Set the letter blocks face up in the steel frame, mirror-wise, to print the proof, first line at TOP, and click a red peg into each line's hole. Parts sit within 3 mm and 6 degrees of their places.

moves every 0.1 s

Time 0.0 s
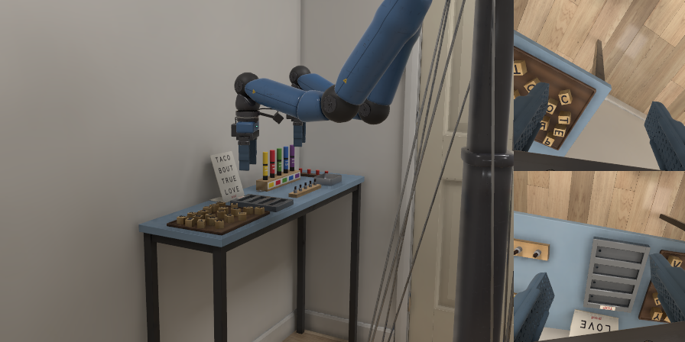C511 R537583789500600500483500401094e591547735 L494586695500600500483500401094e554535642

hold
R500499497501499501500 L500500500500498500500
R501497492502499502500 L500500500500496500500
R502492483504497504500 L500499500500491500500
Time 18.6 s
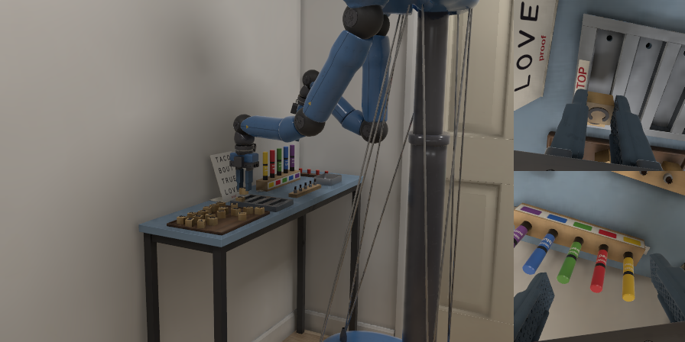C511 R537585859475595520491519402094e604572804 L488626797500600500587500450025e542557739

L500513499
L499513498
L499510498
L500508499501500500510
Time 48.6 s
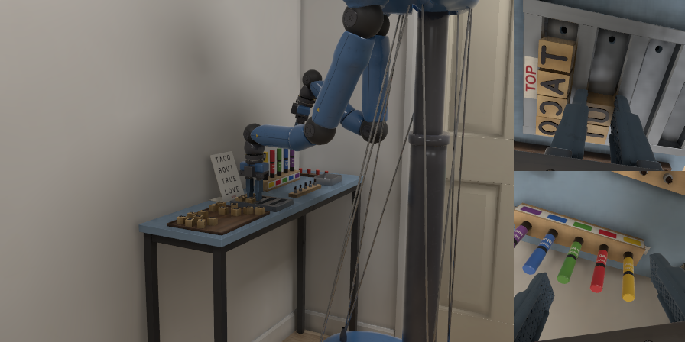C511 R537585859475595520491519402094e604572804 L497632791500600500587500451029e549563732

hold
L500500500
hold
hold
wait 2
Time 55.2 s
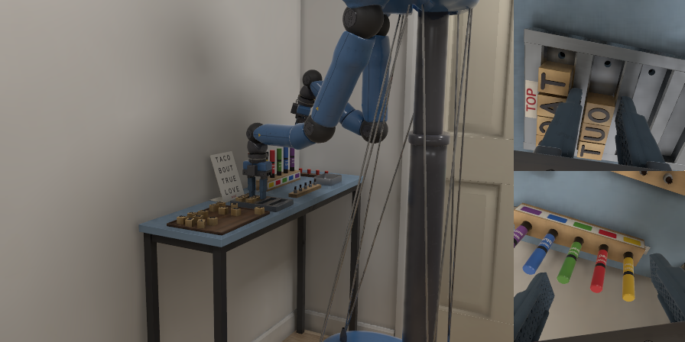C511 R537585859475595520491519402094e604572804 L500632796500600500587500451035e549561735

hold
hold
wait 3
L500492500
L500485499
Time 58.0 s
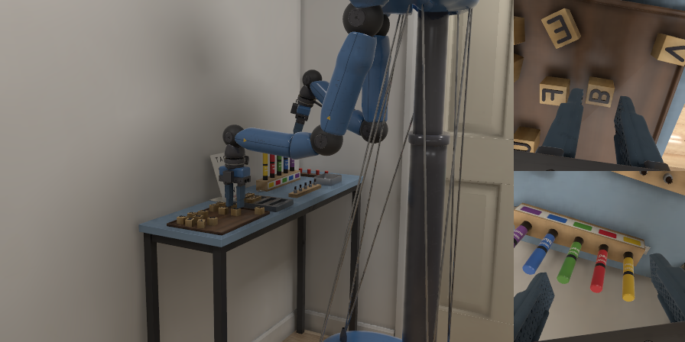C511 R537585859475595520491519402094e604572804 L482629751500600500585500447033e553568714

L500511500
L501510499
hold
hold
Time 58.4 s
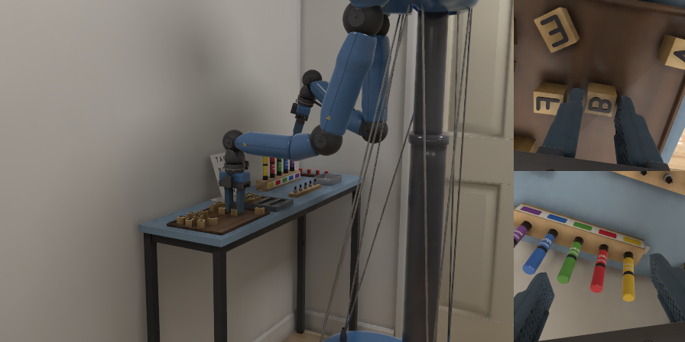C511 R537585859475595520491519402094e604572804 L482633751500600500585500447033e552568714

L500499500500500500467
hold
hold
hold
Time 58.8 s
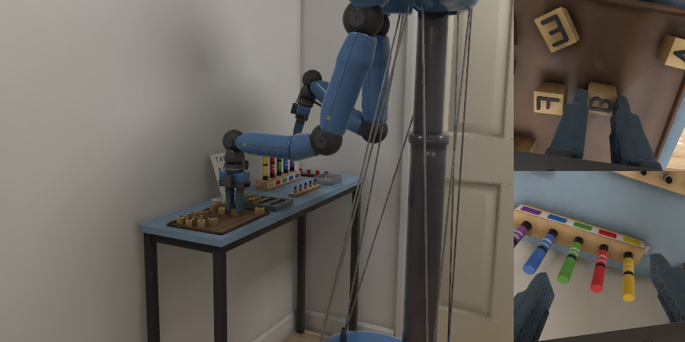C511 R537585859475595520491519402094e604572804 L482633751500600500585500447025e552568714

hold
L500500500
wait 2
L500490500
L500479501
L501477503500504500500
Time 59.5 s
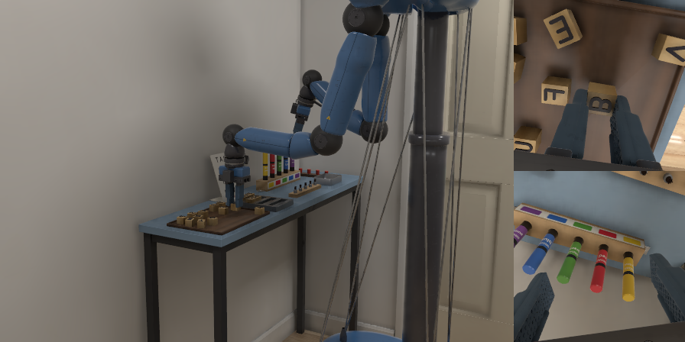C511 R537585859475595520491519402094e604572804 L482629751500600500585500447025e553568714

L503480505500510500500
L505484510500518500500
L507488516499527500500
L509492521500537500500
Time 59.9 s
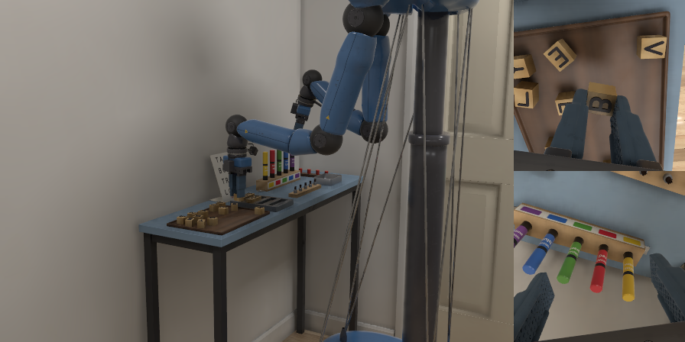C511 R537585859475595520491519402094e604572804 L484621757500600500562500421025e553568715

L511495525500544500500
L511498527500547500500
L511499527500547500500
L512499526500547500500
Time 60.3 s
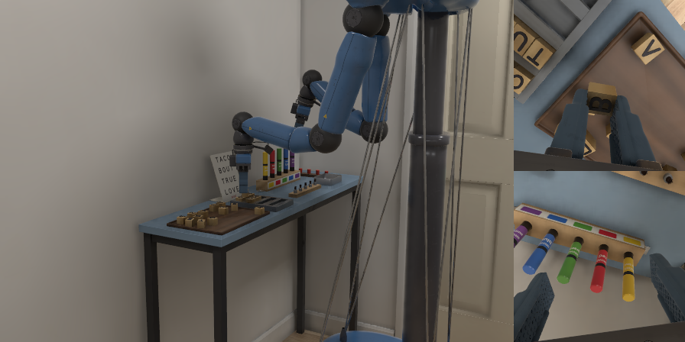C511 R537585859475595520491519402094e604572804 L489620768500600500496500400025e552567719

L512500526500547500500
L512500526500547499500
L511500526500547499500
L511500526500547500500
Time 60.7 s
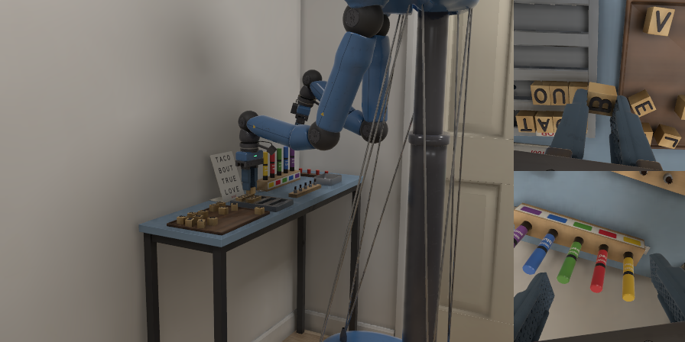C511 R537585859475595520491519402094e604572804 L493620778500600499438500422025e552566724

L511499526501547500500
L512499526501547500500
L512500526500547500500
L511501527500547500500
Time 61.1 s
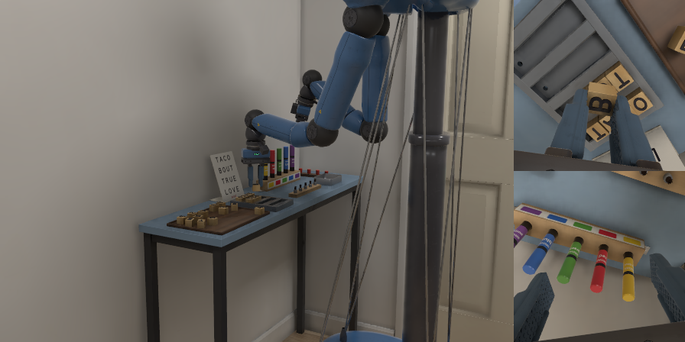C511 R537585859475595520491519402094e604572804 L499620792500600500400500491025e551564730

L511502526500546500500
L510503522500540500500
L508506517500531500500
L505508511501520500500
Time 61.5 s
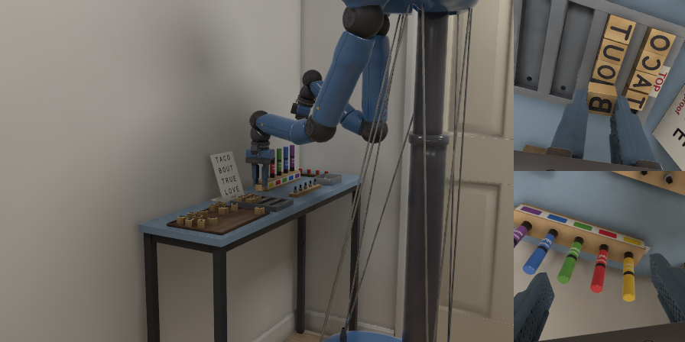C511 R537585859475595520491519402094e604572804 L502622800500600499408500540025e550561736

L503509505501511500500
L501506502500505500500
hold
hold
hold
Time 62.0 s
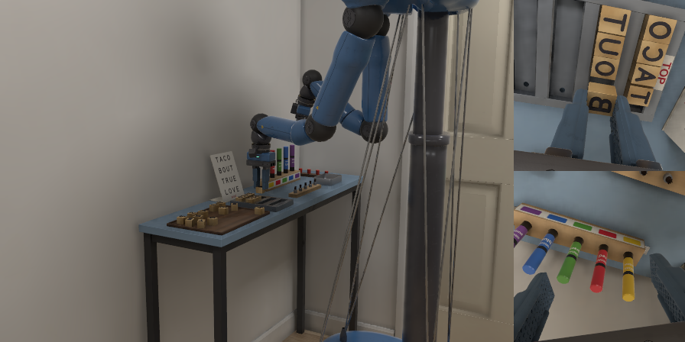C511 R537585859475595520491519402094e604572804 L503625801500600500413500550025e550561737

L500505500
L500510500500499500500
L500513500
L500513500
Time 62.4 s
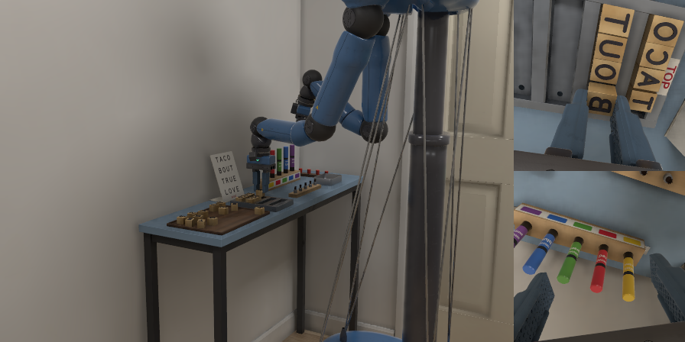C511 R537585859475595520491519402094e604572804 L503628802500600500413500549025e550560738

L500511499
L499508498500500500510
L499504499500500500508
hold
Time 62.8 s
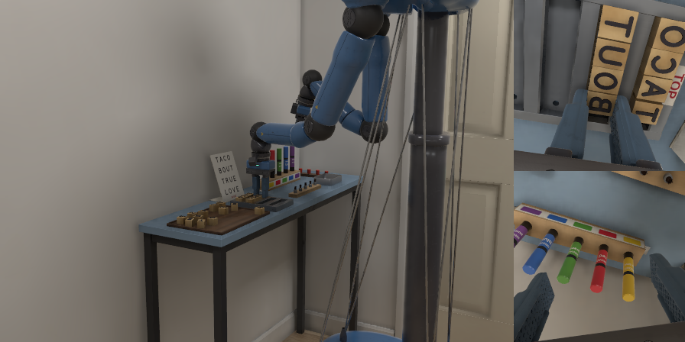C511 R537585859475595520491519402094e604572804 L503632801500600500413500549025e549560738

hold
hold
hold
hold
hold
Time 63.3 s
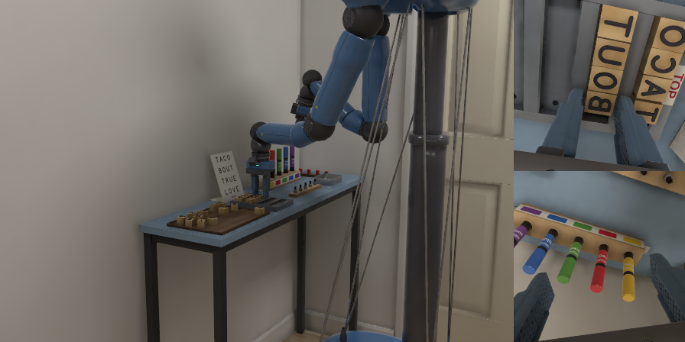C511 R537585859475595520491519402094e604572804 L503632801500600500413500549033e549560738

L501492499
L500485499
L497484497500503500500
L494487492500508500500
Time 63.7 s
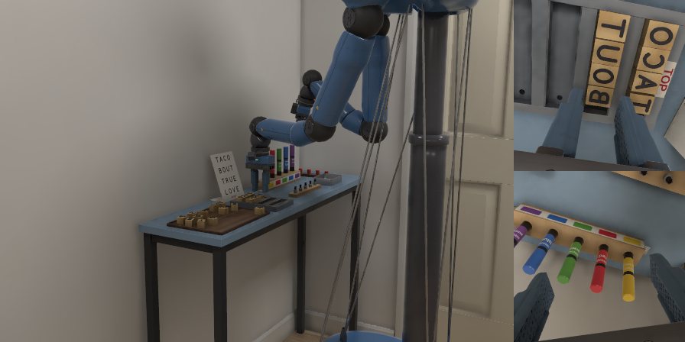C511 R537585859475595520491519402094e604572804 L502627801500600500414500551033e550561737

L489491484500515500500
L483493476500522500500
L478495468500530500500
L474497463500535500500
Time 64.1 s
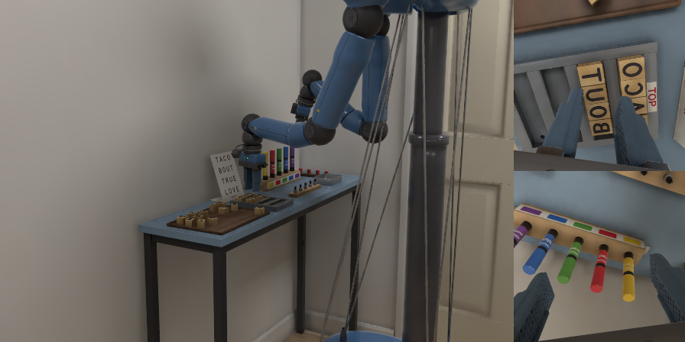C511 R537585859475595520491519402094e604572804 L494624788500600500440500580033e549563731

L472500460500537500500
L472501461500537500500
L477504467500532500500
L482506475499525500500
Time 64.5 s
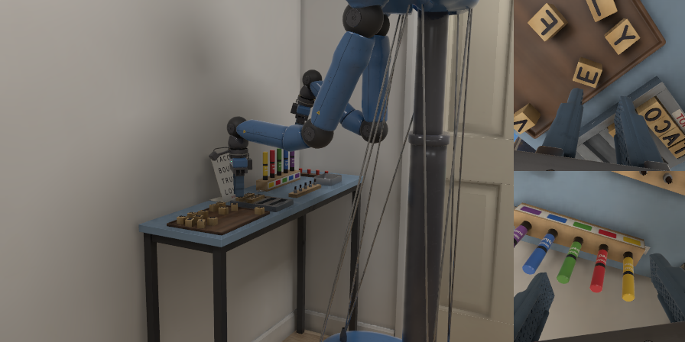C511 R537585859475595520491519402094e604572804 L483625773501600501486500599033e547564724

L488508484499516501500
L494509491500509501500
L498507496
L499502499
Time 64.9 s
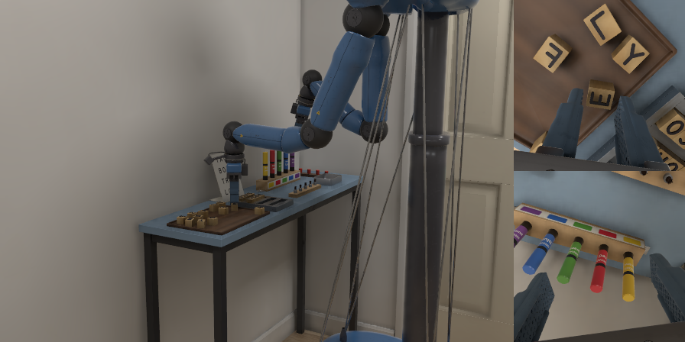C511 R537585859475595520491519402094e604572804 L480628769500600500498500600033e546564723

hold
hold
L500504500
L500508500500499500500
L500510500
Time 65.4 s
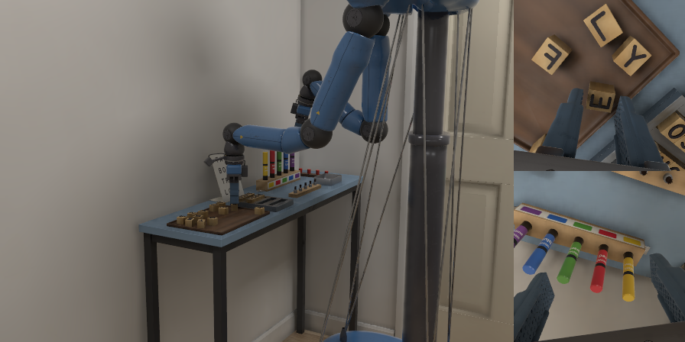C511 R537585859475595520491519402094e604572804 L480629769500600500498500600033e546564723

L500511500
L500507500
L500502500
hold
L501500500500500500467
hold
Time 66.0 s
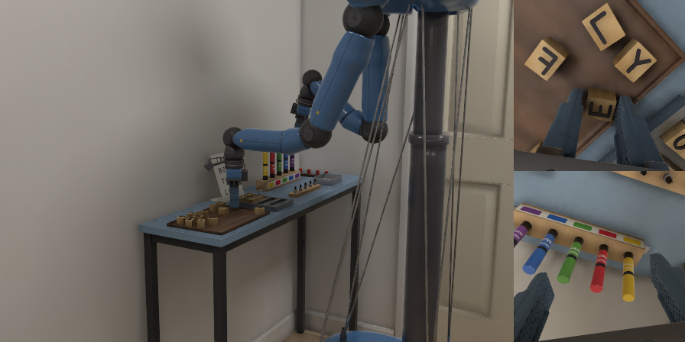C511 R537585859475595520491519402094e604572804 L480633769500600500497500600033e545564723

hold
hold
hold
hold
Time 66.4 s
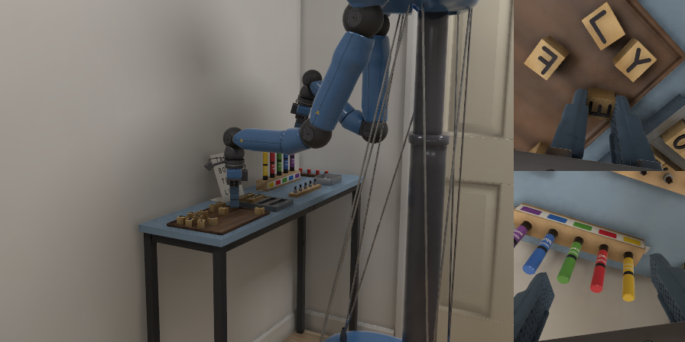C511 R537585859475595520491519402094e604572804 L481633769500600500497500600025e545564723

hold
hold
L500489500
L500479500500499500500
L503477502500496500500
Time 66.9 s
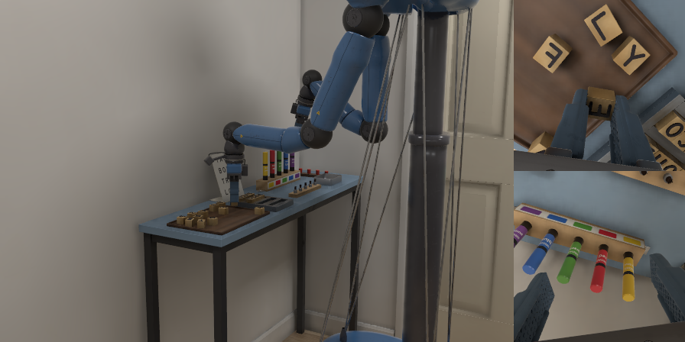C511 R537585859475595520491519402094e604572804 L481627769500600500496500600025e546564723

L508480504500490500500
L516484508500480500500
L524488512500470500500
L531493515500461499500
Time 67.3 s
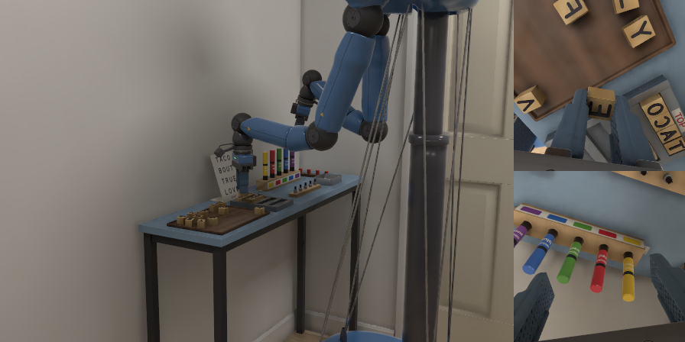C511 R537585859475595520491519402094e604572804 L487621773499600500468500595025e550566723

L535497517500456499500
L533502515500458500500
L527505512500465500500
L518508508500477499500
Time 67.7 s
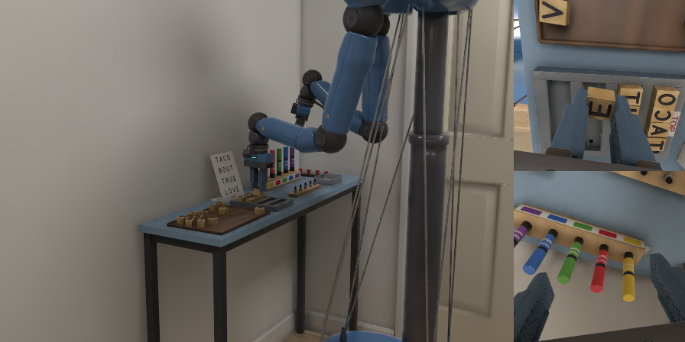C511 R537585859475595520491519402094e604572804 L502622780499600500417500556025e557567722

L509510505500487499500
L504507502500494500500
hold
L500500500
hold
L500500500
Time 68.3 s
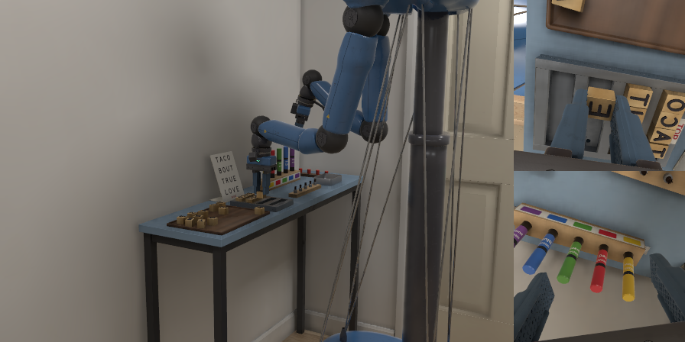C511 R537585859475595520491519402094e604572804 L503625781500600500413500550025e558568722

L500505500
L500511500
L500513500
L500513500
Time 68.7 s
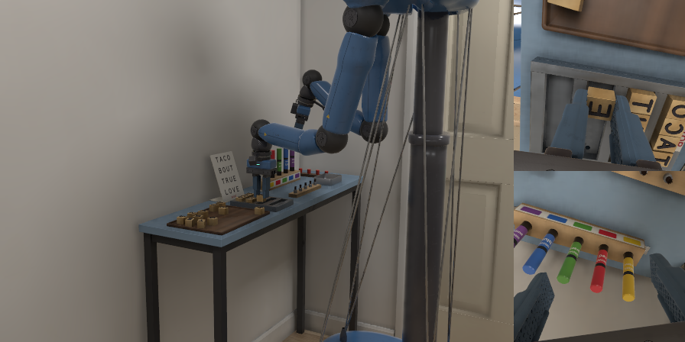C511 R537585859475595520491519402094e604572804 L503628781500600499413500550025e557568722

L500511499
L499508498501499500510
L499505498501499500508
L500502499500500500500
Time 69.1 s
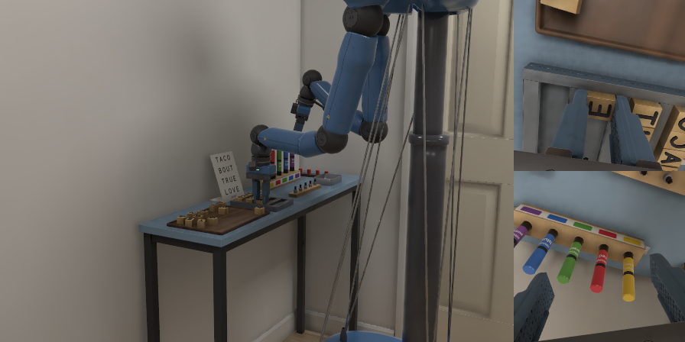C511 R537585859475595520491519402094e604572804 L503632780500600500413500549025e557568721

hold
hold
hold
hold
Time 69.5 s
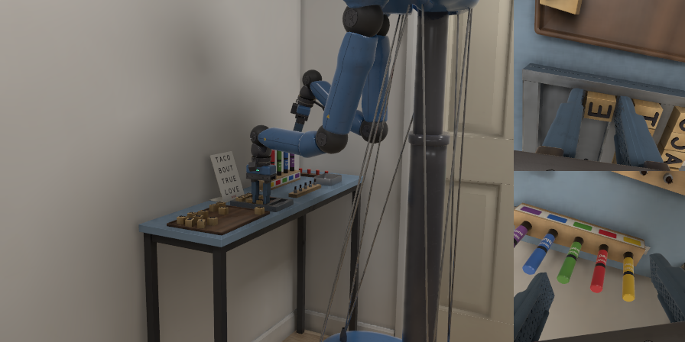C511 R537585859475595520491519402094e604572804 L503633780500600500413500549033e557568722

hold
L500491500
L500484500
L496484497
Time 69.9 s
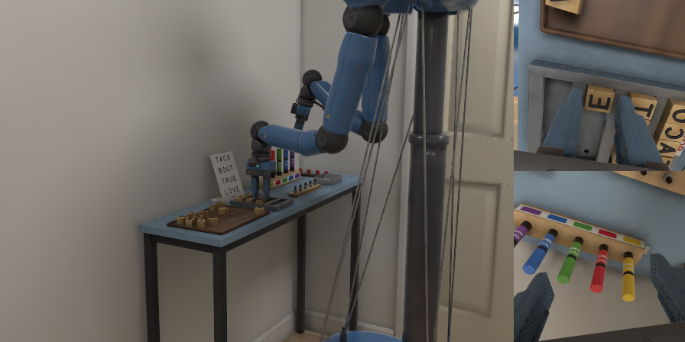C511 R537585859475595520491519402094e604572804 L503628780500600500413500549033e558568721

L491487493
L482490487
L473492480500499500500
L463495474
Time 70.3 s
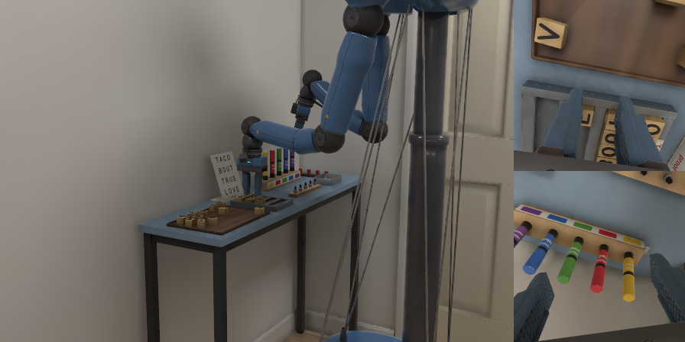C511 R537585859475595520491519402094e604572804 L494624773500600500413500549033e555567721

L456497469500499500500
L454498467500498500500
L454499466
L454501466499498500500
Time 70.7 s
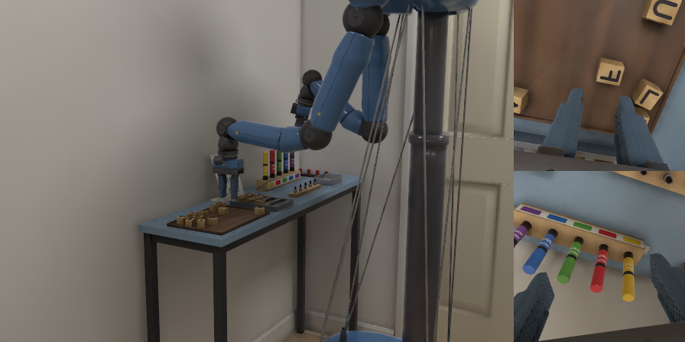C511 R537585859475595520491519402094e604572804 L474624758500600501412500547033e545565720

L455502468
L462503473500499501500
L470505478500499501500
L481508486
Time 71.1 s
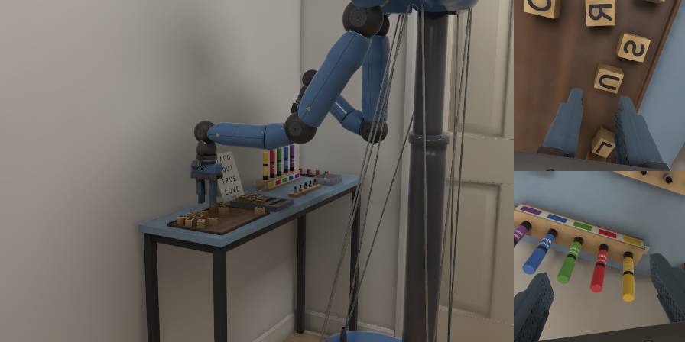C511 R537585859475595520491519402094e604572804 L458626747500600500411500545033e533560718

L490509493
L496506497
hold
hold
hold
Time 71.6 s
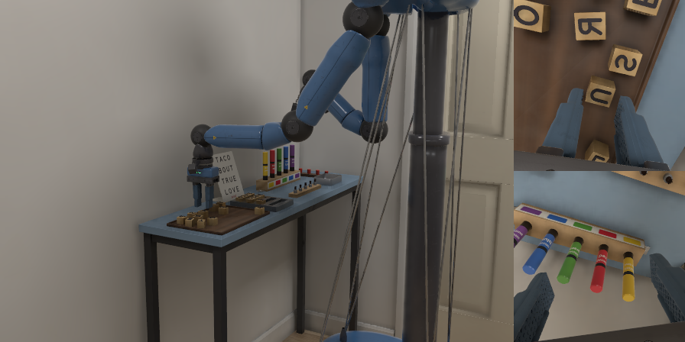C511 R537585859475595520491519402094e604572804 L456628746500600500411500545033e531558718

hold
L501504500500505500500
L501508500500510500500
L501511500500508500500
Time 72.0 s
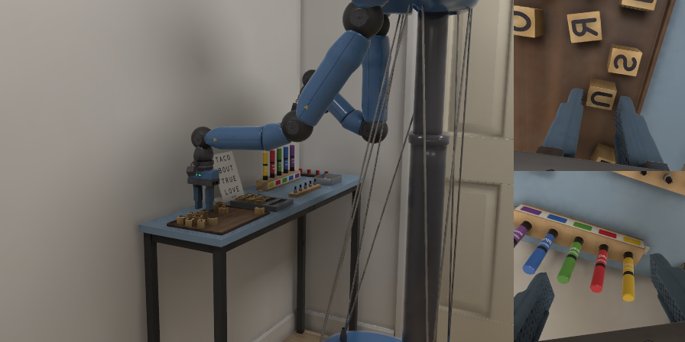C511 R537585859475595520491519402094e604572804 L457631746500600500415500553033e531558718

L500511500
L500507500
L500502500
hold
L500500500500500500467
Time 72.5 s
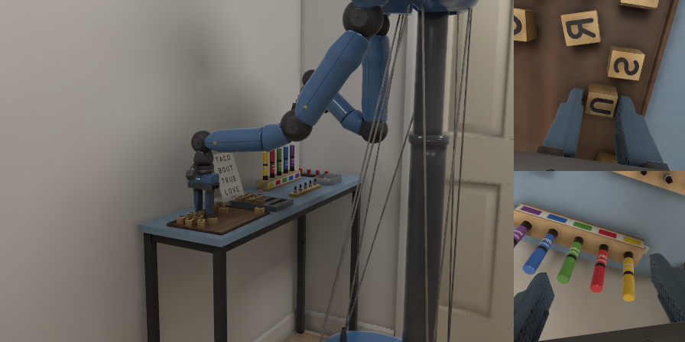C511 R537585859475595520491519402094e604572804 L457633746500600500416500554033e530558719

hold
hold
hold
hold
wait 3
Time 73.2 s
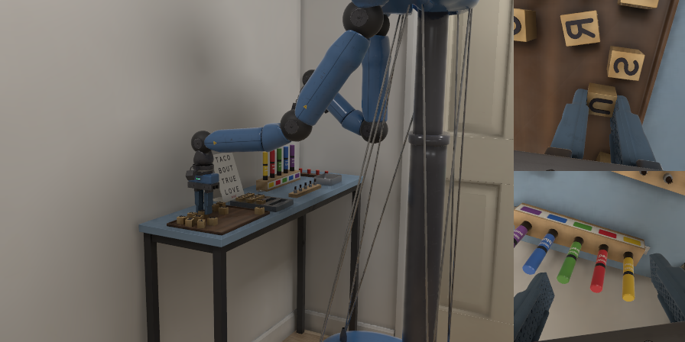C511 R537585859475595520491519402094e604572804 L457633746500600500416500554025e530558719

L500489500
L501478501
L505477504
L511481508
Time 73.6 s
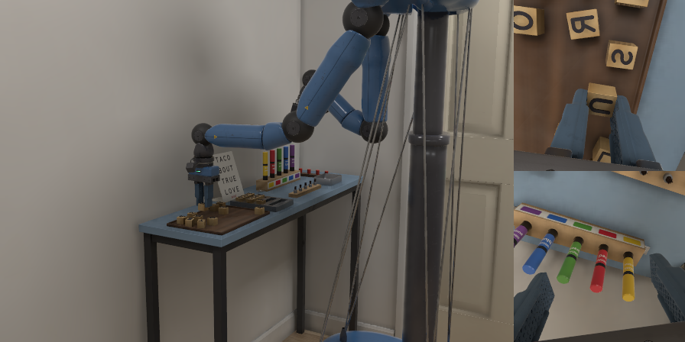C511 R537585859475595520491519402094e604572804 L457626746500600500416500554025e532559718

L520484515500499500500
L529488523
L540492531500499500500
L547495537
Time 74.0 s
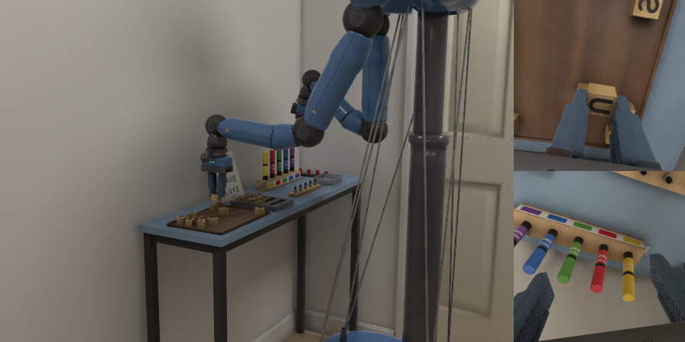C511 R537585859475595520491519402094e604572804 L467621754499600500415499553025e541563720

L550498539500499499500
L550500539500498499500
L549501540
L548502538
